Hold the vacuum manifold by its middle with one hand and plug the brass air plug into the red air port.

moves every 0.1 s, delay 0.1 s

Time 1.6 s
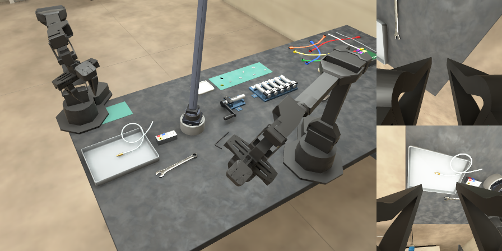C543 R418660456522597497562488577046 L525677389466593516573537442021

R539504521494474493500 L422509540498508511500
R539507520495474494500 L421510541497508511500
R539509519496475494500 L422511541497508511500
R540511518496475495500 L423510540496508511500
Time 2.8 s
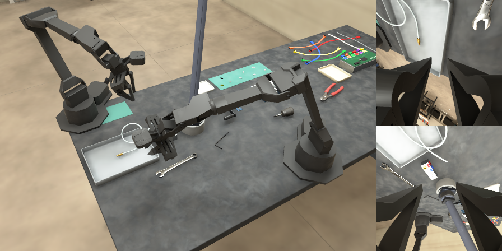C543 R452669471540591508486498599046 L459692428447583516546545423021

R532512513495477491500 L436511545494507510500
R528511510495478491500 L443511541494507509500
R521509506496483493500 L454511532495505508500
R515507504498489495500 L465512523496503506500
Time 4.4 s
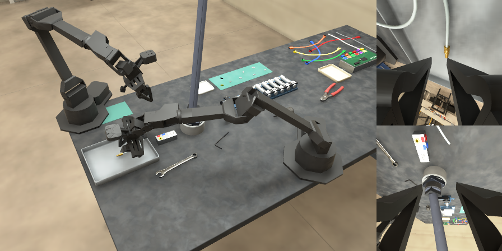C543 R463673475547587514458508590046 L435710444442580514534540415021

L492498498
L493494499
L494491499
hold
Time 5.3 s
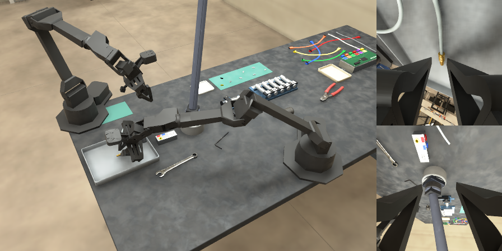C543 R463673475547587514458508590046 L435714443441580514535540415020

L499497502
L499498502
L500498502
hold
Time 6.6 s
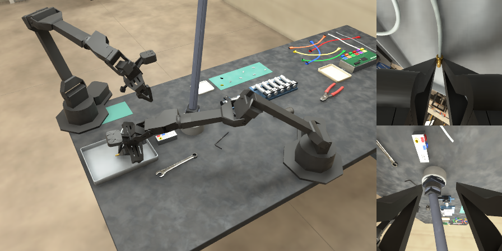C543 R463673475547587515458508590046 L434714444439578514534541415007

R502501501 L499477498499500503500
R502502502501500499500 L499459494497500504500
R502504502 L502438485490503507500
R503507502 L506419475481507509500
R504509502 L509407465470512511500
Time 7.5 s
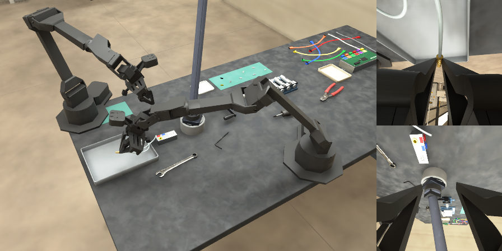C543 R464678475548587515458508590046 L440695428436576488510494401007

R512516491 L523438445452523500500
R514519488502500499500 L525442444452523497500
R515522484 L526446443452524494500
R517527480502501500500 L527449445452525491500
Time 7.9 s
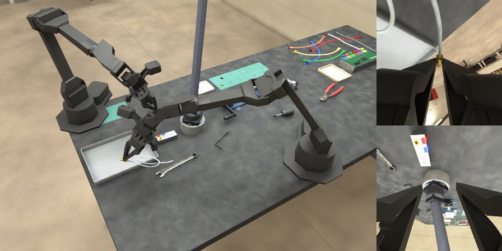C543 R468684473548586517458506590046 L448687411436570468482446418007

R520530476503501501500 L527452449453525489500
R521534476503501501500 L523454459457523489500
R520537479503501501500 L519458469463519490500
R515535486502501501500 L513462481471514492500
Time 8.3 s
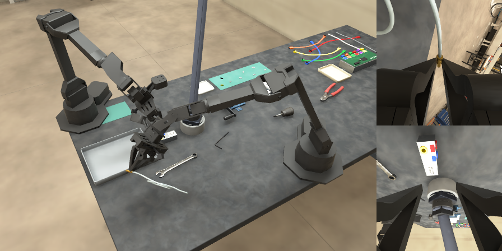C543 R472695467545587520457502590046 L455683397437563454453422458007

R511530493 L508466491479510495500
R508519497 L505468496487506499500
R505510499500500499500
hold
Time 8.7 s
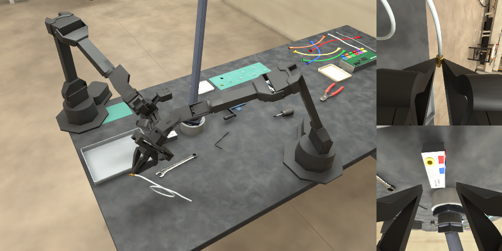C543 R475703465545587520458501591046 L457682395438560449443421476007

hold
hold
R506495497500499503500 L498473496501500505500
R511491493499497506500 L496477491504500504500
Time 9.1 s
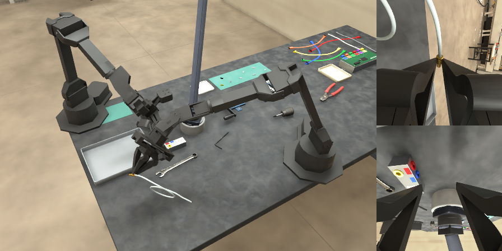C543 R475704465544587521458500591046 L457682395438560449443421477007

R519491486498495508500 L494481485504500504500
R524494481498494508500 L493485481
R523500479498494507500 L493492485500500503500
R518504481498496505500 L494497491498500502500
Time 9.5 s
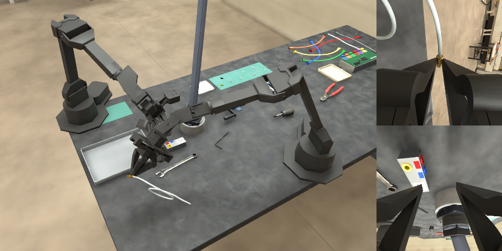C543 R480703461535591522453497588046 L456681391438561451443422474007

R512504486499497503500 L495496496
R508501492
hold
hold
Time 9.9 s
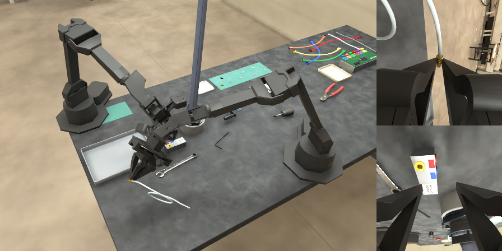C543 R482705458531592522451495587046 L455682390438561450443422475007

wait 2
R508499494498501499500
R513503492497502498500
R518508490496502498500
R520512491
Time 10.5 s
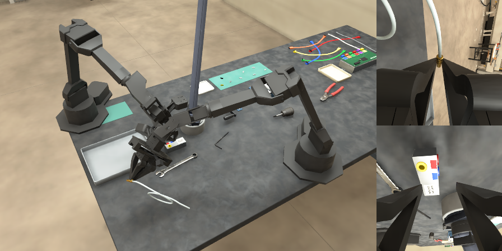C543 R483706457531593521452496588046 L455682390438561450443422475007

R518515493498501498500
R515516495
R511515498
R507513500499500499500
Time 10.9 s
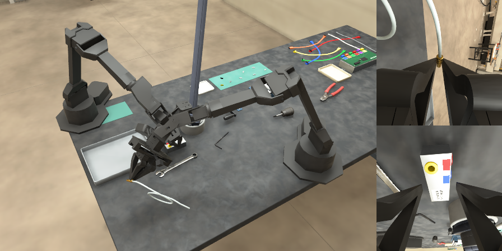C543 R487712455531593519453497588046 L455682390438561450443422475007

hold
hold
R503501500
R503499500500500499500
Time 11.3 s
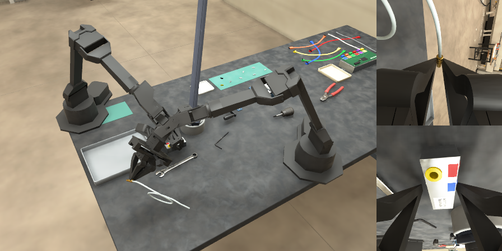C543 R488715455531593519453498588046 L455682390438561450443422475007

hold
R503497500500500499460
R504492499499500498460
R504488498498500497460
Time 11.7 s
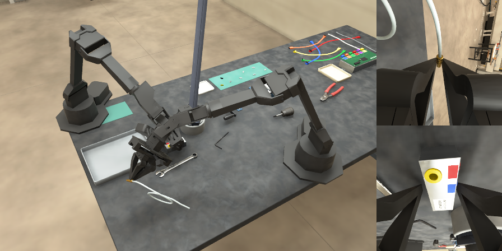C543 R488715455531593519453497588039 L455682390438561450443422475007

R505485498497501496466
R506483498
R506482498
hold
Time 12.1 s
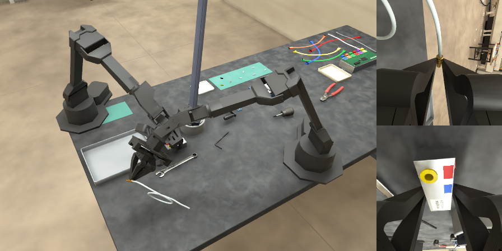C543 R488715455531593519454498589031 L455682390438561450443422475007

hold
R502474495496499497500 L500478495496503499500
R498465492496500497500 L504466488493507495500
R490456487496506497500 L513450476490512487500
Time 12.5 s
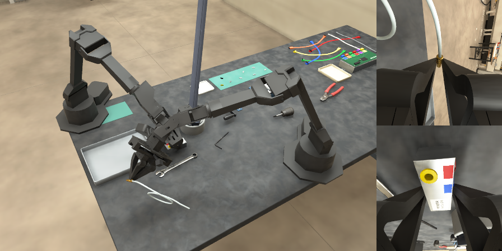C543 R487714455530594518453497588030 L456682389439562451439424479007

R483450479498514495500 L523435465489517481500
R471452467504527493500 L530425459488521479500
R462459456511538492500 L533421459488522480500
R459468445519546491500 L531430465489519485500
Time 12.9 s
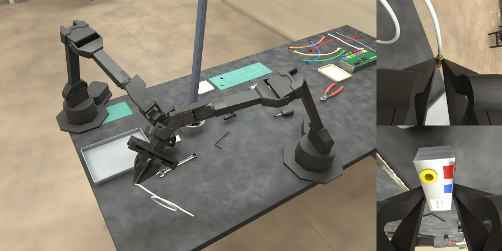C543 R480706448535592515474494596031 L463673378448573455417444504008

R462476438525549491500 L528441474490515490500
R467481435530548492500 L522450483490511496500
R473484434534545493500 L516454490490507500500
R480488433538542494500 L512458498490505504500
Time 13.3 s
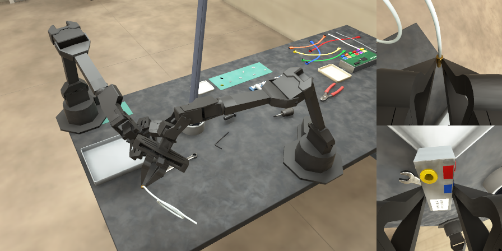C543 R468701430550584520523465591030 L469665371452576456412457522008

R484489434540539495500 L511465503491503506500
R488487434542537496500 L508470508491501509500
R491486435543534497500 L506472512491500511500
R494483436544530498500 L504476516491499513500
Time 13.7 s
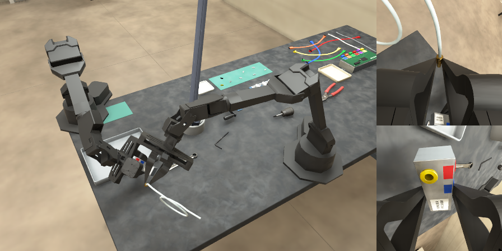C543 R464700410563571532552431549030 L471664372450571451413457526008

R495481438545527498500 L503480518491498515500
R498480441546524500500 L501486522490497517500
R500480446545521500500 L497493527490497519500
R501482457535514500500 L491506532490497520500
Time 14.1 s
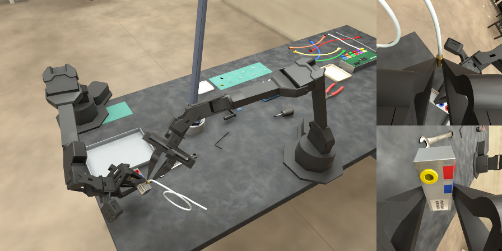C543 R463696392574552543560421492031 L471667377445561443418448524008

R500485469522508499500 L486517534491497520500
R500487482510503498500 L483518530493499516500
L483519522495500510500
L487515513
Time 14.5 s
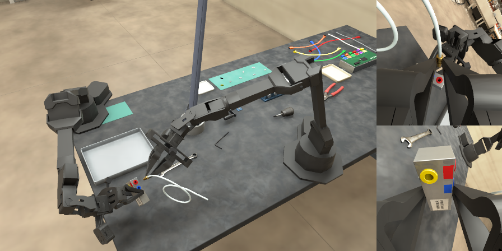C543 R463695385577543548560425471030 L467674386437546437428435524008

hold
hold
L498496501
hold
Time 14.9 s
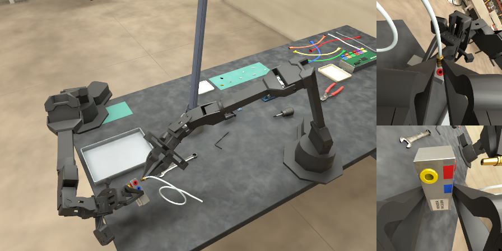C543 R463695385577542548559425471030 L465677387437545437428435526008

hold
hold
hold
hold
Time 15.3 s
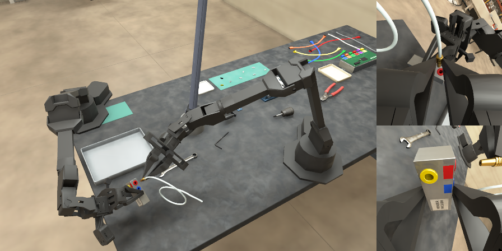C543 R463695385577542548559425471030 L465677387437545437428435526008

R501490498
R504489498 L498493502
R507488498499501497500 L497493503500501502500
R509487498 L497492504501501503500
R510486499500501496500 L497492504
R512485499500501496500 L497493505
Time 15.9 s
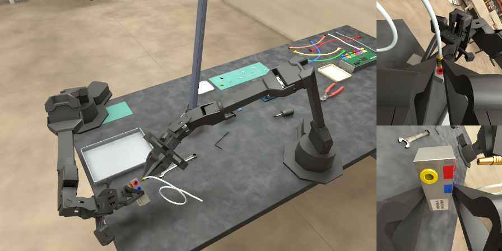C543 R464694385577541548559425470030 L465677387437545437429435525008

R512485500500501496500 L498494506500502502500
R511485500 L498495506499503501500
R509486499 L498495506
R507486499498501497500
